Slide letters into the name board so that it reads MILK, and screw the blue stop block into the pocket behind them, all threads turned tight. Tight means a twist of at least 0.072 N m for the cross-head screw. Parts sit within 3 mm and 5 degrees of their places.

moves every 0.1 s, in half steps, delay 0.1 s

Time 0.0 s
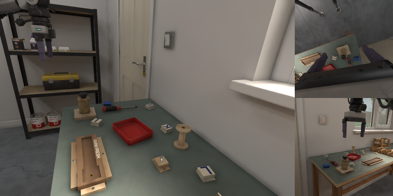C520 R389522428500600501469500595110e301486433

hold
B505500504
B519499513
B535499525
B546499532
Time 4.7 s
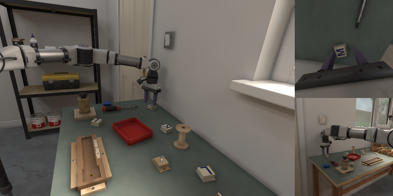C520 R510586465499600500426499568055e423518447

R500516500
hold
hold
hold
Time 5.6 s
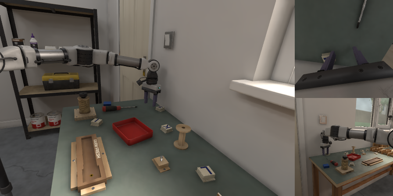C520 R511584464501600501426500568055e421516448

R543472496532500474500
R556472501538500466500
R544480494531500471500
R520494488518500483500
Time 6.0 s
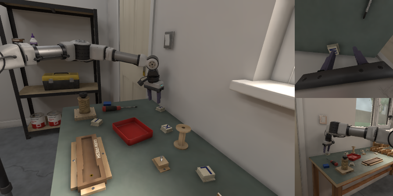C520 R519578463519596522426499568055e418510450

R506502489
hold
hold
hold
hold
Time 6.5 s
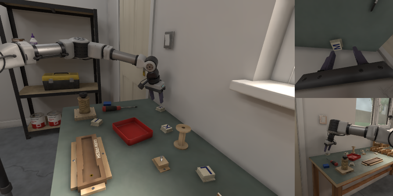C520 R521578461524593527426500568055e417509450

R514514491500504500500
R525526484500508500500
R528534481500510500500
R522532489500508500500
R513530493
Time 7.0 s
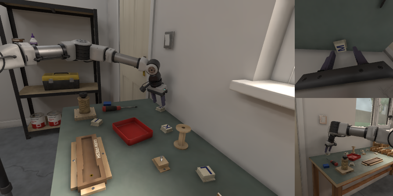C520 R525583459525593525430500571055e422513447

R504526497
R501514498
R500506500
hold
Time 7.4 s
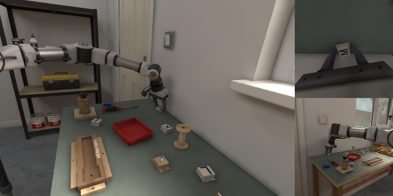C520 R526587458525593525431500572055e423515447

hold
hold
R500500500500500500460
R500500500500500500460
R500500500500500500460
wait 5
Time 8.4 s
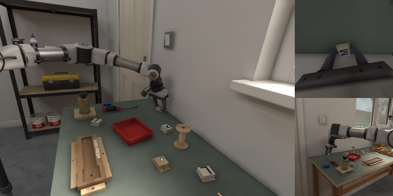C520 R526587458525593525431500572047e423515447

R500500500500500500460
R500500500500500500466
hold
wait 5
R500478500
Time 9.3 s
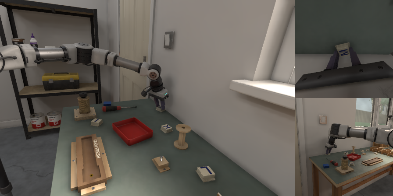C520 R526587458525593525431500572033e423515447

R497452496
R491426479500496500500
R482418457500490500500
R467430426500480500500
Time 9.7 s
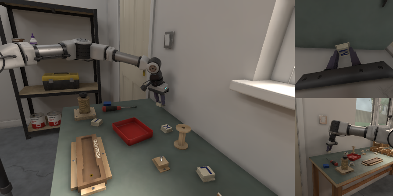C520 R524574454525593526429500570033e421507448

R452454402500470500500
R443476386500462500500
R439490381500460500500
R436498378500458500500
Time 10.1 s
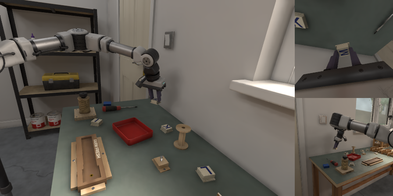C520 R513568432519593531414500551033e419498446

R435502375500458500500
R436500373500458500500
R436500373499460502500
R436500373499460502500
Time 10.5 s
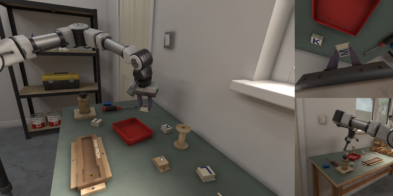C520 R499568406509593535403501524033e425494441

R436500373500460500500
R437500371500460500500
R437502371500462500500
R436504373499462502500
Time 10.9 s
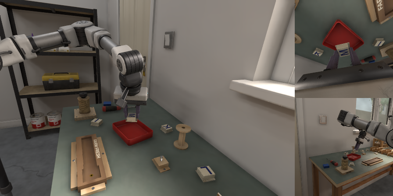C520 R486568380499593536400501496033e434493430

R438504374499462502500
R441508373500462500500
R443512372500464500500
R447522374500470500500
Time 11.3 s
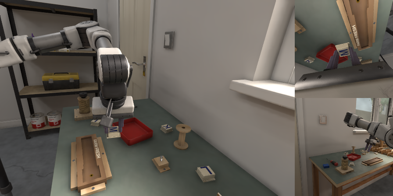C520 R473570354489593534405500470033e445495415

R454532382500478500500
R466542414500488500500
R482542449500494500500
R493528478
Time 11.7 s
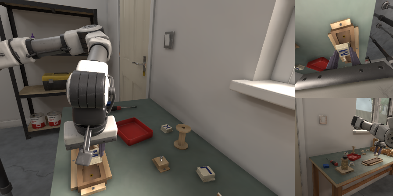C520 R466577336486593533409500459033e451500401

hold
hold
hold
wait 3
R505514491
